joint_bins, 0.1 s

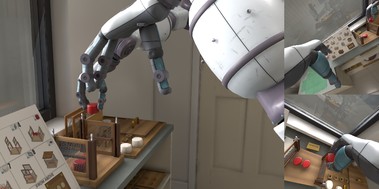R joints 141 22 -111 99 75 -72 91, 780 45 218, -5 3 -100, 98 -17 -5, 36, tips 21 29 153, 34 85 155, 9 86 154. L joints 11 79 66 120 90 -102 20, 459 546 411, 0 1 -100, -100 2 0, 119, tips 21 14 152, 30 -130 154, 6 -130 154. Torso joints 427. Base. Camera 230 1171 543, 30 -93 -23, -95 -31 0

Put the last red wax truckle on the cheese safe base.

121 128 126 130 120 138 119 46 128 128 128 128 128 128 128 128 128 128 128 128 128 128 128 128 255 128 128 128 128 128 128 128 128 128 129 128 128 128
